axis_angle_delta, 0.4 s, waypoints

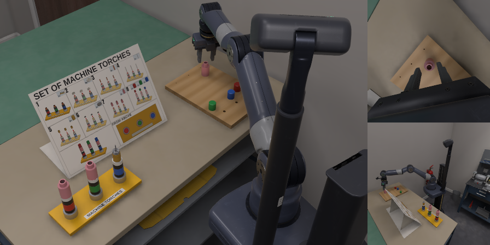R 719 -211 98, 15 -5 -99, -31 -95 0, 42. Base. Camera -514 693 1147, 62 -40 -67, -54 -84 0

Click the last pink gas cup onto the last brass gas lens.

position: 0.0 0.0 -4.5
base: 0.0 0.0 0.0
